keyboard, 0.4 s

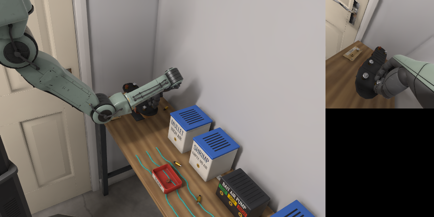R 34 893 1170, -1 100 0, -45 0 90, 10, tips 19 41 149, 30 69 150, 8 71 150, -14 49 73. Base. Camera 1014, 6 62 79, 100 -9 0

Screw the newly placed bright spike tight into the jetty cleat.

> a1 e35 x10 thumb 0 2 0 index 0 -1 0 middle -1 -1 0 ring 0 1 -3
